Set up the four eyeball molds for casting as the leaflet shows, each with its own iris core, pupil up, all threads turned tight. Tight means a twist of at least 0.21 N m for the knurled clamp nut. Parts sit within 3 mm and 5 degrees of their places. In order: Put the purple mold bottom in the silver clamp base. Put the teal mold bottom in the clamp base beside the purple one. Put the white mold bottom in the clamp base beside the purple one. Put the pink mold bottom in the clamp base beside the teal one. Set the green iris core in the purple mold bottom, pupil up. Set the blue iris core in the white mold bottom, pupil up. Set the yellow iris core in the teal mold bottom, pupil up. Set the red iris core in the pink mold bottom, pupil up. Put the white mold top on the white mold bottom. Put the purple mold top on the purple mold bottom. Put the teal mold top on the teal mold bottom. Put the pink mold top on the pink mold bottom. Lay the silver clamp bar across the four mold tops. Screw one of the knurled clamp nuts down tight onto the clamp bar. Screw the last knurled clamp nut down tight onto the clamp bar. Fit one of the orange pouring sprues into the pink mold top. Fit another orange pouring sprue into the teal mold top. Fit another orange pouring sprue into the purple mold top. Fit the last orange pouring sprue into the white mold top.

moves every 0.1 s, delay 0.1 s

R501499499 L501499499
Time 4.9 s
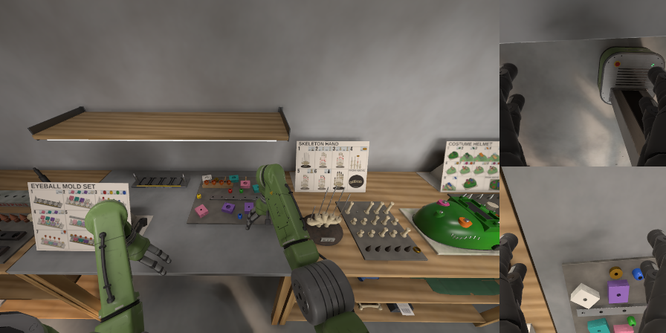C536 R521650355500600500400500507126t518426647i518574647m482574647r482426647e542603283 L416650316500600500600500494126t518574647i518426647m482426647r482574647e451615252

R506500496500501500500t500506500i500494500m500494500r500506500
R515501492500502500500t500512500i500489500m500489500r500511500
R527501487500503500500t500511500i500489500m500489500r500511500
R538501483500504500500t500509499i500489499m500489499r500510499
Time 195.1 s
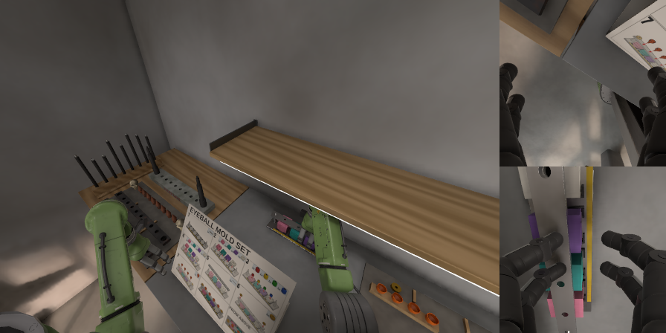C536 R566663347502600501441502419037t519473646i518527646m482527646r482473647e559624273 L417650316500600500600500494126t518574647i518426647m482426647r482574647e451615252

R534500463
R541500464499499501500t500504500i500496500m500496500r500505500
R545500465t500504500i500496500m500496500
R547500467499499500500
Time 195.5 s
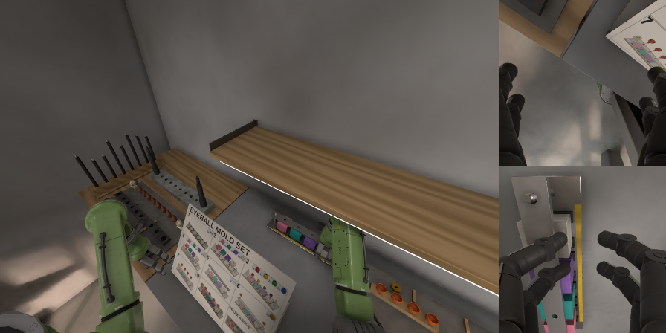C536 R579663334501600501442501419028t519478646i518522646m482523646r482479647e562625263 L417650316500600500600500494126t518574647i518426647m482426647r482574647e451616253

R548500468t500505499i500493499m500493499r500508498
R548500468t500501500i500499500m500499500r500501500
R548500468499499499500t500503499i500496499m500496499r500505498
R547500468t500498501i500502501m500502501r500497501
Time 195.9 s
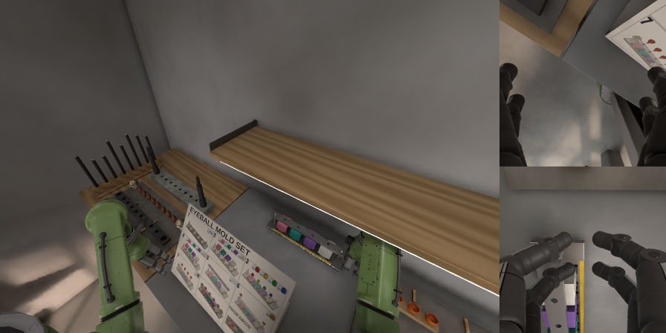C536 R599663321500600501443501418020t519482646i518518646m482518646r482483646e566624256 L417650316500600500600500494126t518574647i518426647m482426647r482574647e451616253

R546500467500499500500
R545501466500499500500t500498501m500502501
R544501465
R543501464499499499500
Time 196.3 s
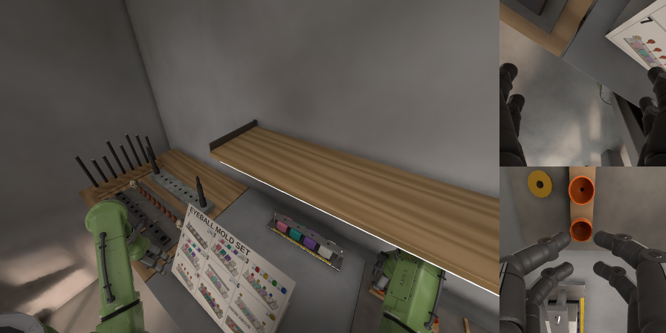C536 R620663306500600501444501417023t519481647i518519646m482519646r482481647e571623251 L416650316500600500600500494126t518574647i518426647m482426647r482574647e450616253

R542501462
R539501459
R536500457
R532500455500499499500
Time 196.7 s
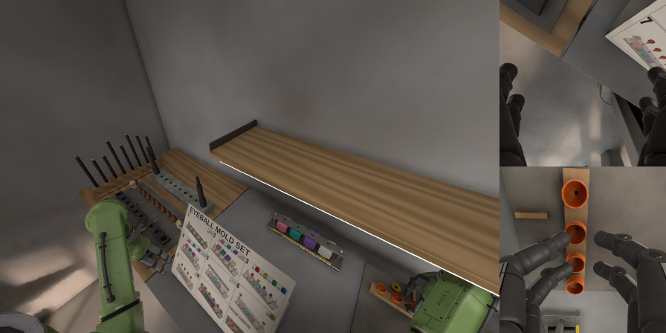C536 R637664290500600501445501417023t519480647i518519646m482519646r482481647e576621248 L416650316500600500600500494126t518574647i518426647m482426647r482574647e450616253

R529500452
R524501449499499500500
R518501447
R511501445499499499500
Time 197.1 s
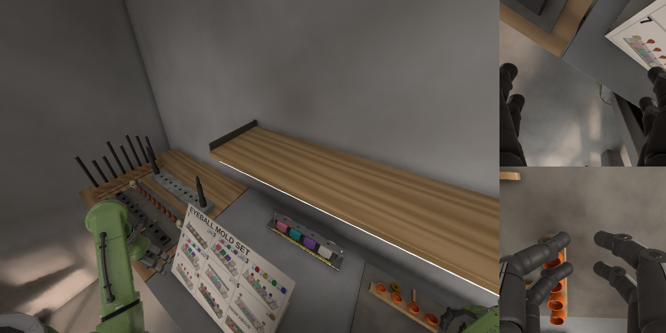C536 R648664270500600501446501416023t519480647i518519646m482519646r482481647e578620243 L416650316500600500600500494126t518574647i518426647m482426647r482574647e450616253

R505501444
R498501444
R493500445499499500500
R486501445
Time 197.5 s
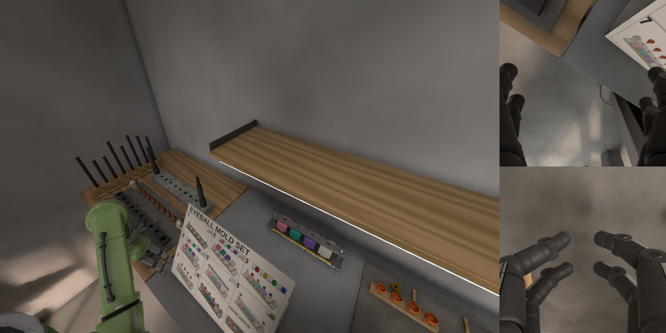C536 R648665247501600501447501415023t519480647i518519646m482519646r482481647e574620237 L416650316500600500600500494126t518574647i518426647m482426647r482574647e450616253

R482501447
R479501452e481502493
R479501459e485506495
R483501469499499501500e489505497
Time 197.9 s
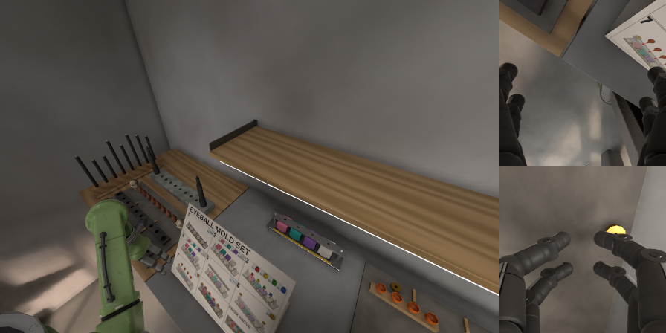C536 R642665229501600501447501415023t519480647i518519646m482519646r482481647e568620234 L417650316500600500600500494126t518574647i518426647m482426647r482574647e451615253

R488501478e493501499
R494500489e496499500
Re498500500
hold
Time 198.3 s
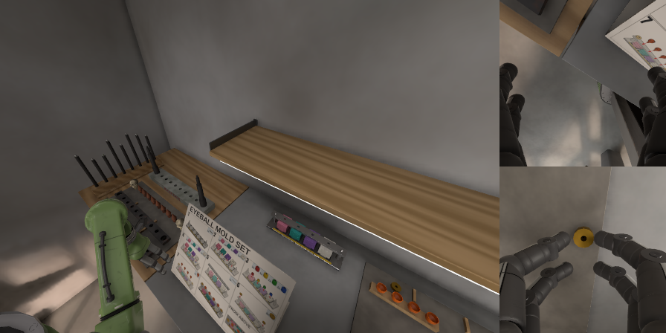C536 R638665221500600500448500415023t519480647i518519646m482519646r482481647e564621233 L417650316500600500600500494126t518574647i518426647m482426647r482574647e451615253

hold
R499508500
R499517499
R499523499
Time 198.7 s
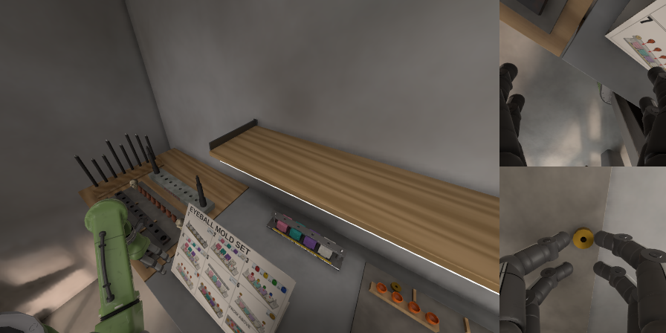C536 R637667221500600500448500415023t519480647i518519646m482519646r482481647e564621233 L417650316500600500600500494126t518574647i518426647m482426647r482574647e451615253

R500524500
R500521500
R500516500
R499508499
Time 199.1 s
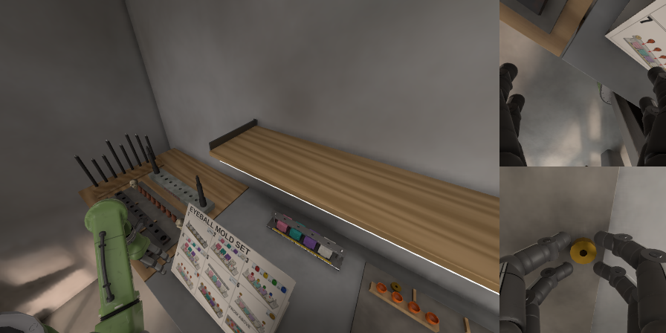C536 R637677221500600500448500415023t519480647i518519646m482519646r482481647e563627233 L416649316500600500600500494126t518574647i518426647m482426647r482574647e450615253

R499503499
hold
Rt500503500i500498500m500498500r500503500
Rt500505500i500495500m500495500r500505500
Rt500505500
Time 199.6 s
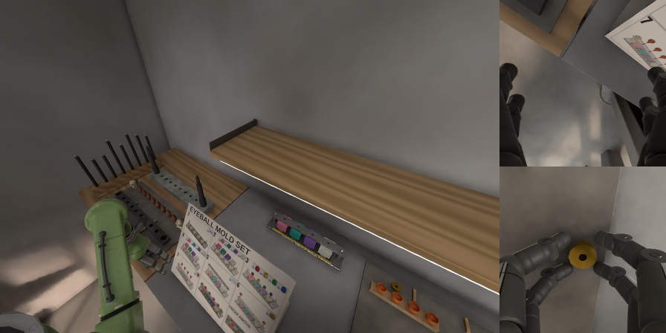C536 R637678221500600500448500415022t519481647i518519646m482519646r482481647e563627233 L417650316500600500600500494126t518574647i518426647m482426647r482574647e451615253

Rt500505500i500495500m500495500r500505500
Rt500504500i500495500m500495500r500505500
Rt500508497i500488496m500488496r500512496
Rt500516493i500477489m500477489r500523489
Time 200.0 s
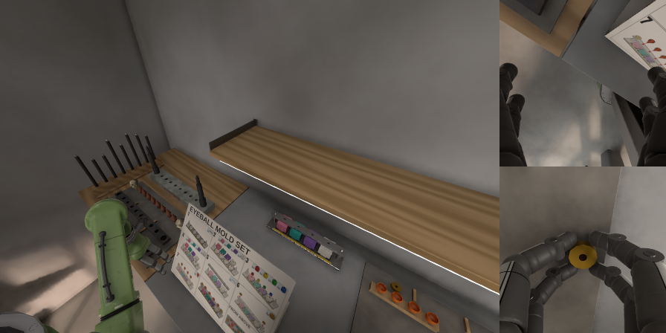C536 R637678221500600500448500415010t519487647i518513647m482513647r482487647e562627233 L416650316500600500600500494126t518574647i518426647m482426647r482574647e450615253

Rt500513494i500481491m500481491r500519491
Rt499505498i500494498m500494498r500507497
Rt499500500i500499500m500499500r500502499
Ri500500501r500502500
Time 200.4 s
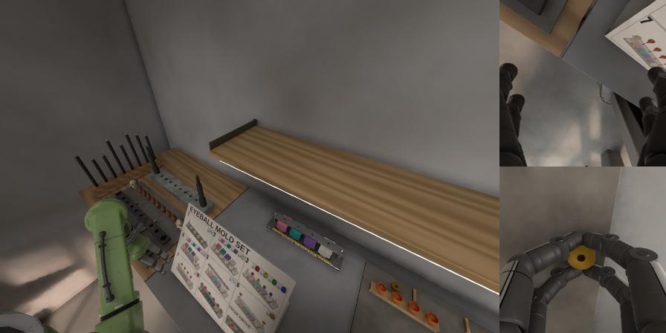C536 R637678221500600500448500415000t520493645i518507645m482508645r482492645e562627233 L416649316500600500600500494126t518574647i518426647m482426647r482574647e450615253

Rm500499500
Rt499500500
R500500500i500499499r500503499
R500499500t499499501i500501500m500499500r500501500
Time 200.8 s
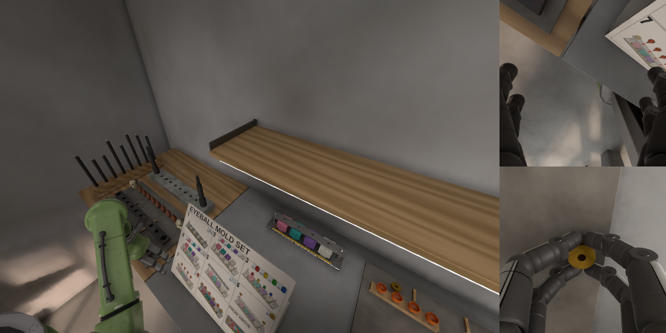C536 R637678221500600500448500415000t519492645i518508646m482509646r482491646e562627233 L416649316500600500600500494126t518574647i518426647m482426647r482574647e450615253

R500492500m500500499
R500484499t499499501m500501500r500500499
R500477499i500502500r500500499
R499474499i500502501
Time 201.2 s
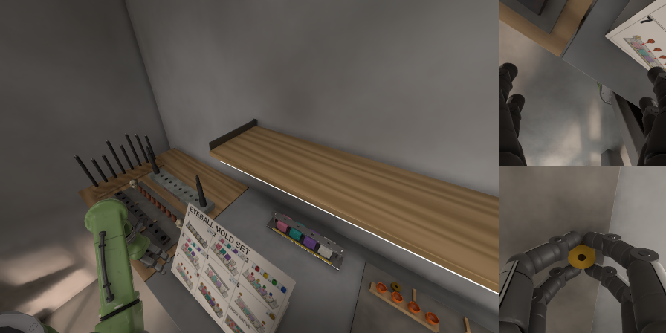C536 R637673221500600500448500415001t519491646i518509645m482510646r482490646e563625233 L416649316500600500600500494126t518574647i518426647m482426647r482574647e450615253

R499477500t499499500
R500483500m500501500
R500491500t499499500r500500501
R500497499
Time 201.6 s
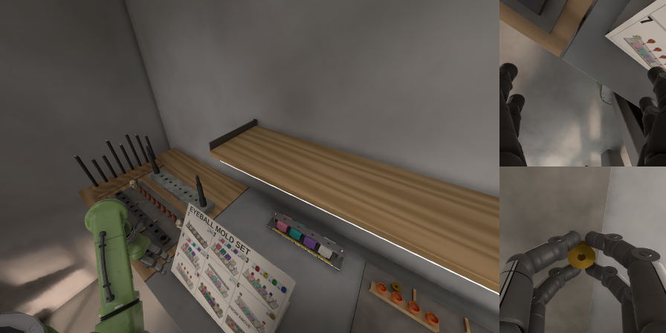C536 R637665221500600500448500415004t519491646i518511646m482510646r482490646e564621233 L417650316500600500600500494126t518574647i518426647m482426647r482574647e451615253

Ri500499500m500499500r500501500
Rt499500500
R500500501
R501501509500497500500
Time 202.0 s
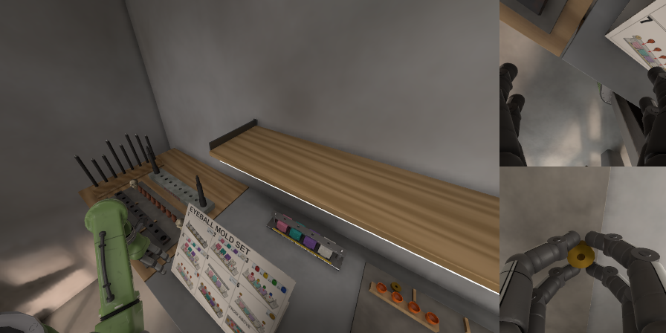C536 R637665221500600500448500415004t519490646i518510646m482510646r482489647e564621233 L416649316500600500600500494126t518574647i518426647m482426647r482574647e450615253

R502501519500494501500
R503502530500491501500t499499500
R503502538500488501500
R501503547500485501500i500501500m500500501
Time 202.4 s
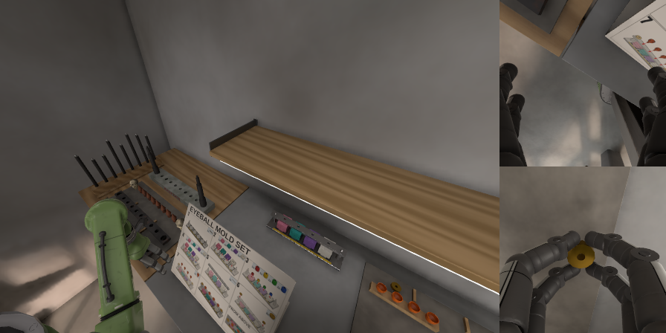C536 R638666230499600499457499410004t519490646i518510646m482510646r482489646e565621234 L417649316500600500600500494126t518574647i518426647m482426647r482574647e451615253

R499502553501483501500r500501500
R495502556501482501500t499501500i500499500m500499500
R492501556501482501500
R488501555501482501500t499500500
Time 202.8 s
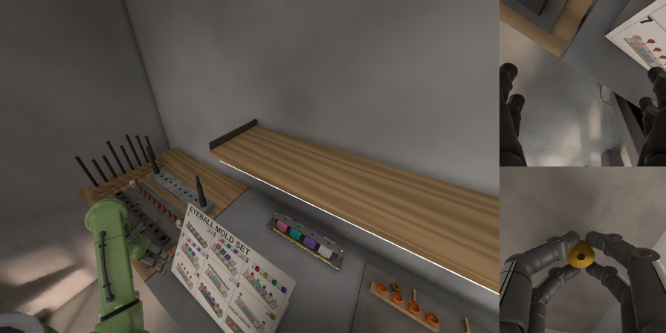C536 R637667252497600498480498402004t519490646i518510647m482510647r482489647e566621237 L416649316500600500600500494126t518574647i518426647m482426647r482574647e450615253

R485500554502482501500
R481499552502482500500t499501500
R476499551502482500500t499500500i500500499
R472499549502482500500
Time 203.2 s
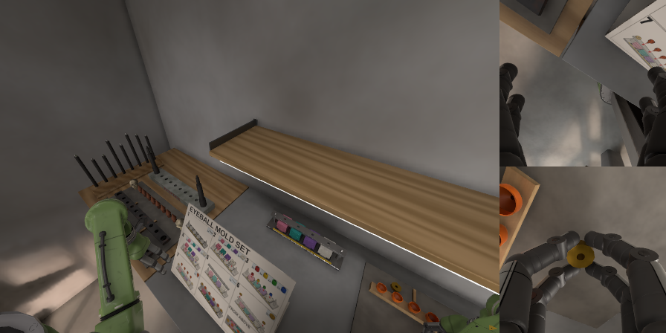C536 R631667272497600498503498400004t519490646i518510647m482510646r482489647e566621240 L416650316500600500600500494126t518574647i518426647m482426647r482574647e450615253

R470498547502482500500t499501500
R467497546502482500500t499500500
R464496544502482499500t499501500
R464497539502483499500
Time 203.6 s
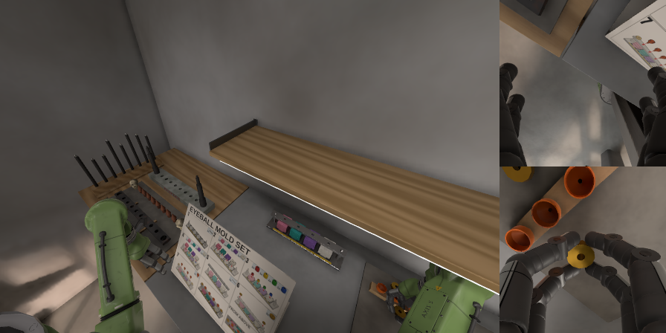C536 R619667292498600498529499404004t519490646i518510646m482510646r482489647e565621243 L417650316500600500600500494126t518574647i518426647m482426647r482574647e451615253

R465497535502485500500
R470497528502487500500
R475497522501490500500t499500500i500500501
R480497517501492500500
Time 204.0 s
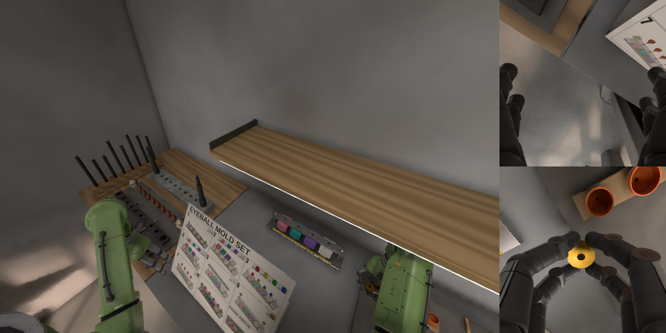C536 R604665308500600500551500414004t519491646i518510646m482510646r482489647e563621246 L417650316500600500600500494126t518574647i518426647m482426647r482574647e451615253

R484497513501494500500
R490498507501496500500
hold
hold
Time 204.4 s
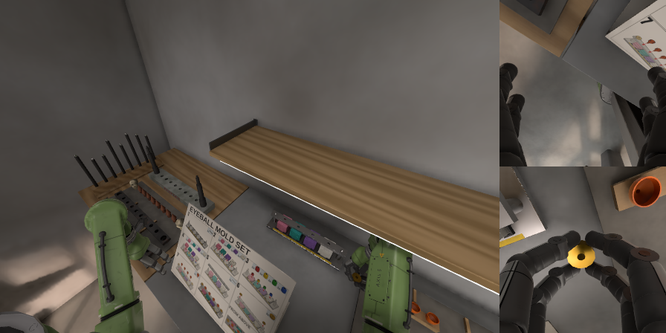C536 R598665313500600500557500418004t519491646i518511647m482510646r482489647e563621247 L417650316500600500600500494126t518574647i518426647m482426647r482574647e451615253

hold
hold
B499501501
B493505511
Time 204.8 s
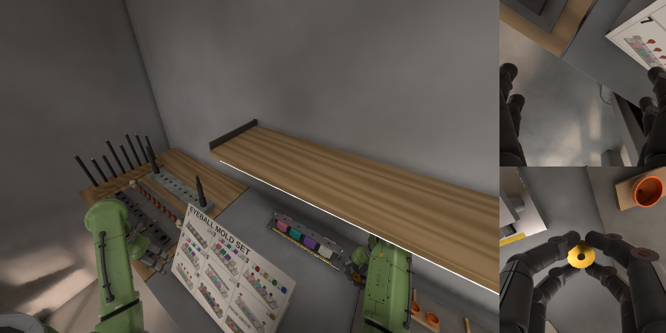C536 R598665313500600500557500418004t519491646i518511647m482510646r482489647e563621247 L417650316500600500600500494126t518574647i518426647m482426647r482574647e450615253

B482512527
B474518538
B474518536
B484512522
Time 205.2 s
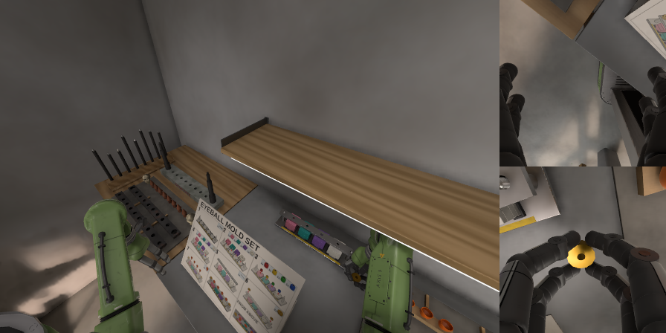C537 R597665312499600500557500418004t519491646i518511647m482510646r482489647e560621245 L415649314499600499600500494126t518574647i518426647m482426647r482574647e449615250

hold
hold
hold
hold
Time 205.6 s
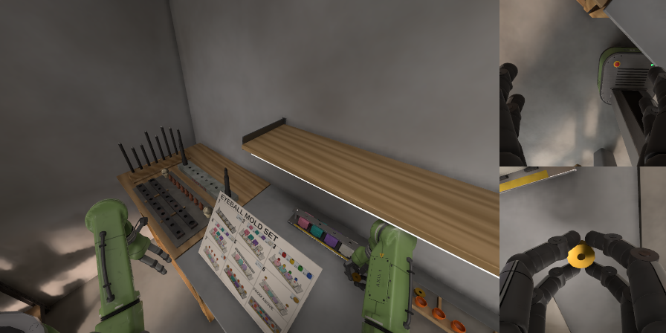C536 R599664314501600501557500418004t519491646i518511647m482510646r482489647e565621250 L418650317501600500600499494126t518574647i518426647m482426647r482574647e453615255

hold
hold
hold
hold
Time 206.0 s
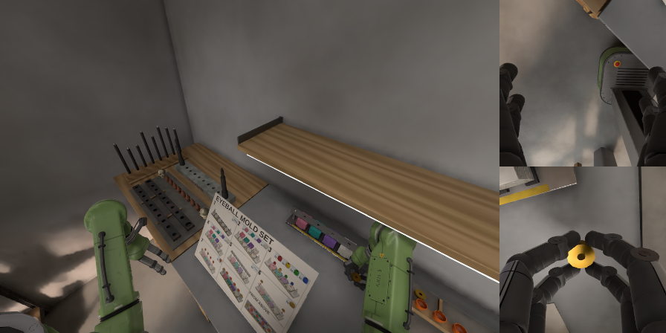C536 R598665313500600500557500418004t519491646i518511647m482510646r482489647e562621247 L416649315500600500600500494126t518574647i518426647m482426647r482574647e450615252

hold
hold
R503498507498499502500
R504495513496497504500
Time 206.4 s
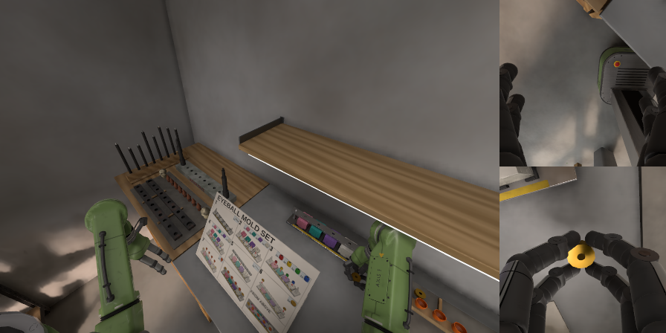C536 R598665313500600500557500418004t519491646i518511647m482510646r482489647e563621248 L416650316500600500600500494126t518574647i518426647m482426647r482574647e450615253

R504493520494495505500
R503494525494494505500
R501495535493492506500
R497496544492489507500e519473553
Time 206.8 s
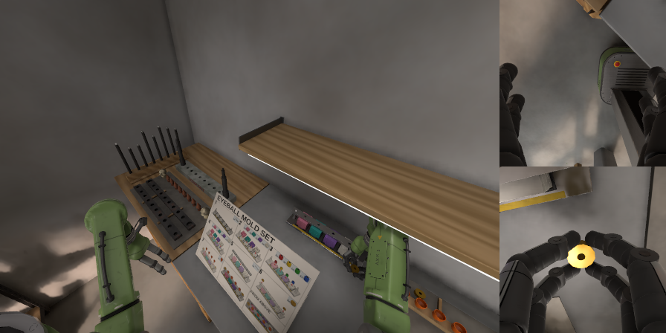C536 R599663323493599490563497423004t519491646i518511647m482510646r482489647e571613264 L417650316500600500600500494126t518574647i518426647m482426647r482574647e451615253

R491495549492487507500e516471557
R485495550494485506500e511474557
R479495549496484505500e504478554
R474494547497484504500e498480552
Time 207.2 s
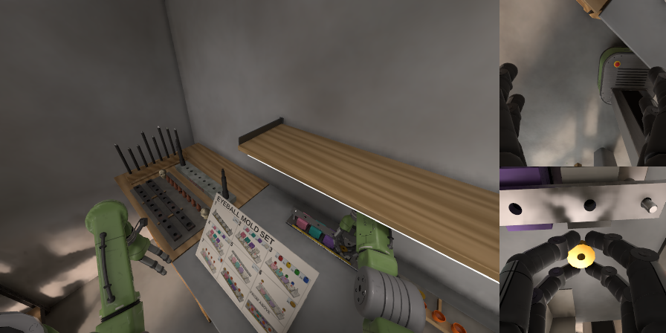C536 R596662340487596477576495435004t519491646i518511647m482510646r482489647e575604282 L416650316500600500600500493126t518574647i518426647m482426647r482574647e450615252

R470495546499484502500
R466498544500484500500
R462500538502484496500
R459500532504485492500
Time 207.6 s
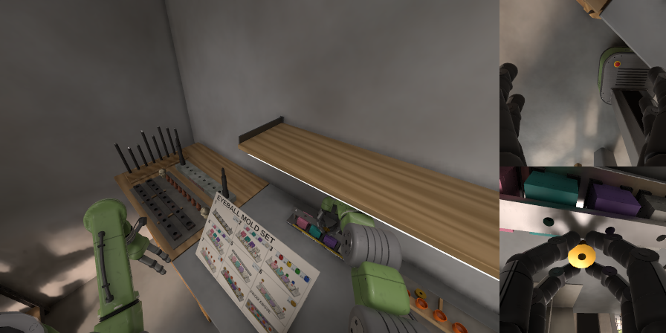C536 R584660359489595469589495454004t519490646i518511647m482510646r482489647e572594303 L416649315500600500600500494126t518574647i518426647m482426647r482574647e451614252

R500498498501500500500
R498501497
hold
hold
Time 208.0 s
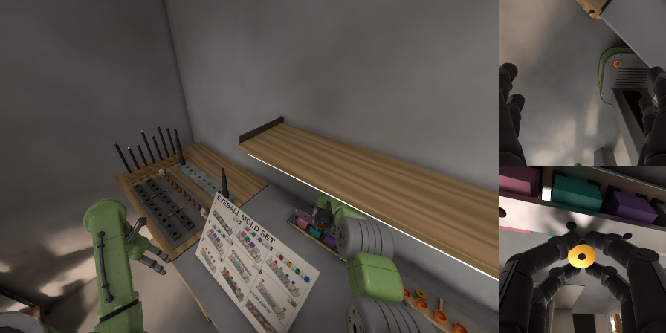C536 R582660361491594469590495457004t519490646i518511647m482510646r482489647e571594305 L416649315500600500600500494126t518574647i518426647m482426647r482574647e451614252

hold
R494499497501499503500
R487498494503498506500
R480498491504497509500
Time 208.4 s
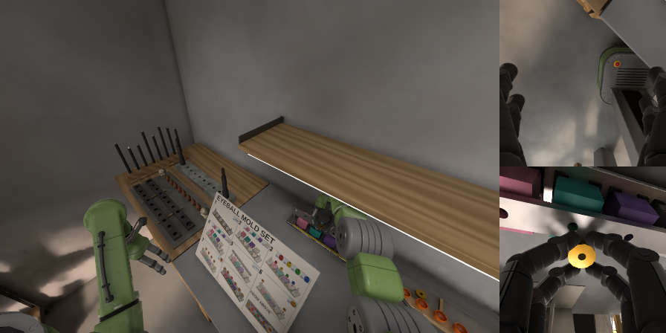C536 R581660361489595469590496458004t519490646i518511647m482510646r482489647e571594304 L416649315500600500600500494126t518574647i518426647m482426647r482574647e451614252

R476497491505496511500e496515485
R475498493507495512500
R477498495508495512500
R481498499510496510500
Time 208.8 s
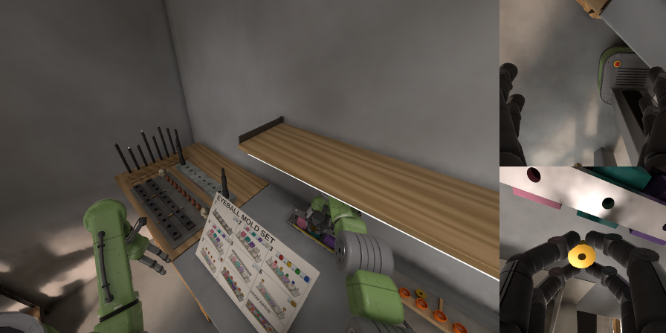C536 R570659358476594477592515464004t519490646i518511647m482510646r482489647e569602296 L416649315500600500600500494126t518574647i518426647m482426647r482574647e451614252

R484498502511496508500
R486498503512496506500
R488498504513496505500
R491499504514496503500
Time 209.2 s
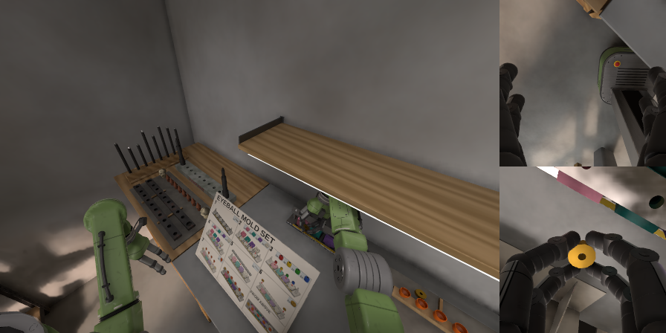C536 R564659359468594489592528473004t519490646i518511647m482510646r482489647e568607291 L416649315500600500600500494126t518574647i518426647m482426647r482574647e451614252

R495499505514496501500
R497499505514496499500
R500499505513496498500
R503499504513496496500
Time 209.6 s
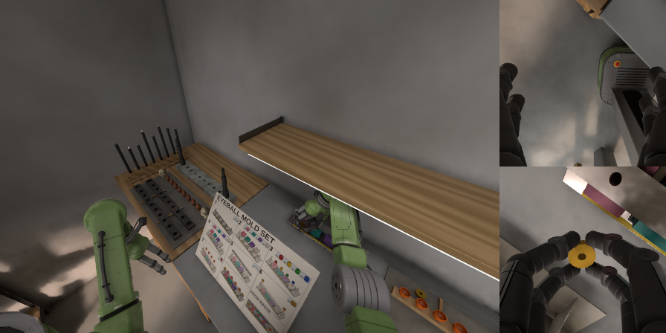C536 R561659362466594505593534485004t519490646i518511647m482510646r482489647e567615285 L417649316500600500600500494126t518574647i518426647m482426647r482574647e451614252

R507499502512496494500
R510500500511495492500
R511500499510496492500
R509499499508497493500
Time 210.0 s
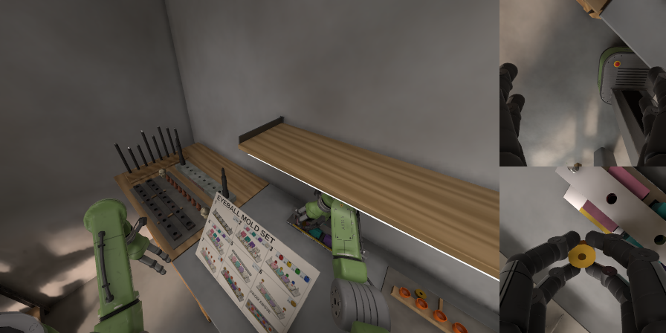C536 R564659364473594520596529496004t519490646i518511647m482510646r482489647e565620279 L417649316500600500600500494126t518574647i518426647m482426647r482574647e451614252

R507499499506498494500
R504499500
R501499500501499499500
hold
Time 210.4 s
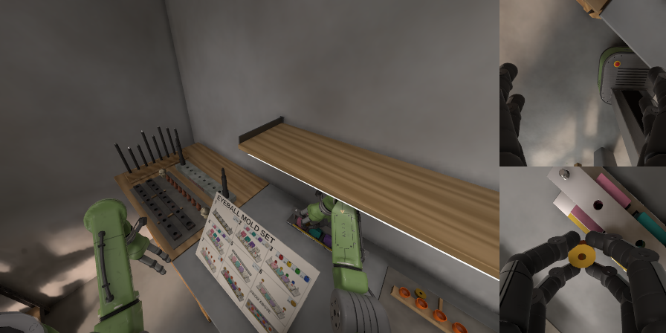C536 R567659365480594527598521502004t519490646i518511647m482510646r482489647e565622276 L417649316500600500600500494126t518574647i518426647m482426647r482574647e451614253

hold
B500499500
B503491500
B508478500
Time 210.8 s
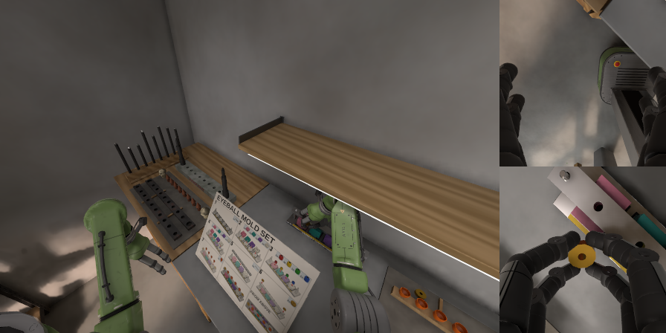C536 R567659365479594527598521502004t519490646i518511647m482510646r482489647e565622275 L417649316500600500600500494126t518574647i518426647m482426647r482574647e451614252

B511469501
B510471500
B506482500
hold
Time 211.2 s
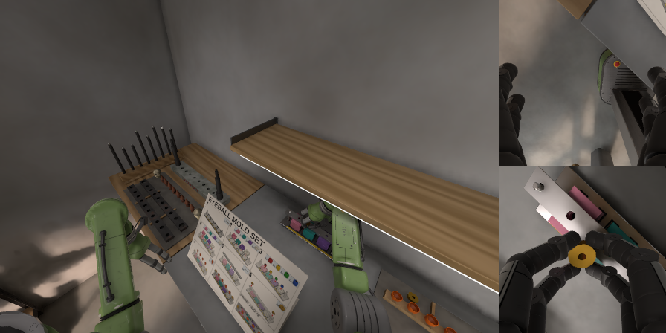C536 R567659365479594527598521502004t519490646i518511647m482510646r482489647e565622276 L417649316500600500600500493126t518574647i518426647m482426647r482574647e451614252

R491495496
hold
hold
hold
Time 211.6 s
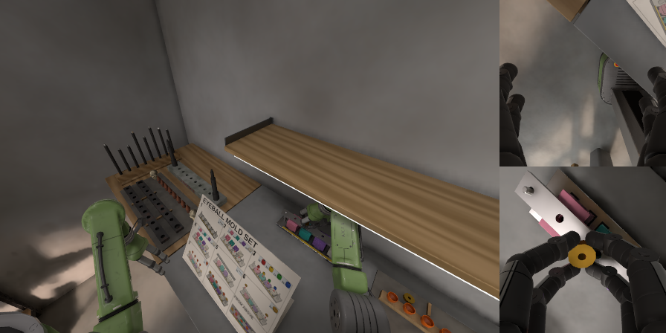C536 R567658365480594527598520502004t519490646i518511647m482510646r482489647e565622275 L416649315500600500600500494126t518574647i518426647m482426647r482574647e451614253

hold
hold
hold
hold
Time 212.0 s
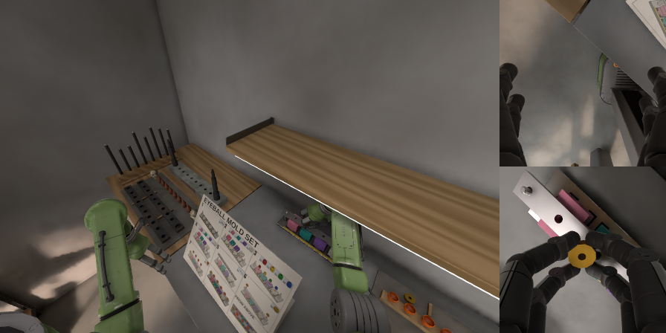C536 R566659365479594527598521502004t519490646i518511647m482510646r482489647e563622275 L416649316500600500600500494126t518574647i518426647m482426647r482574647e450614252

hold
R493499505
R487499512
R479499521
